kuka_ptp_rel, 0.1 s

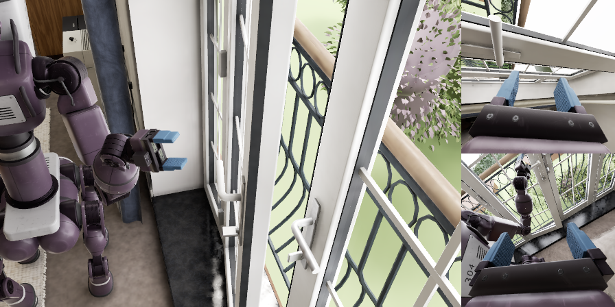R joints 50 59 0 143 -85 55 18, 468 -112 1179, 24 93 -28, 92 -30 -24, 94. L joints 42 14 26 129 -47 -57 -64, 595 493 1167, 54 80 27, -22 -18 96, 64. Torso joints 167. Camera 1401 382 1862, -72 22 -66, 27 96 2

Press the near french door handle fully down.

R: PTP_REL {A1 -0.08, A2 0.01, A3 0.07, A4 -0.02, A5 0.06, A6 0.00, A7 -0.08}
L: PTP_REL {A1 2.97, A2 -1.00, A3 0.93, A4 -1.95, A5 -2.89, A6 -5.17, A7 -1.29}
